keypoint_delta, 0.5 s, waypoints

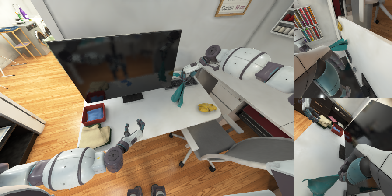R 307 495 637, -3 99 12, -100 -3 2, 0, tips 21 52 153, 30 63 155, 10 60 154. L -96 628 319, -26 33 91, -96 -1 -27, 55, tips 21 -20 153, 30 -96 155, 6 -96 154. Base. Head -5 48. Camera 1073, 0 74 67, 100 0 0

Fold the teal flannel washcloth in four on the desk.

R418464470503501490503502486t505535483i498474487m497489494 L500500500504500502495500499t500500500i500500500m500500500 B500500500
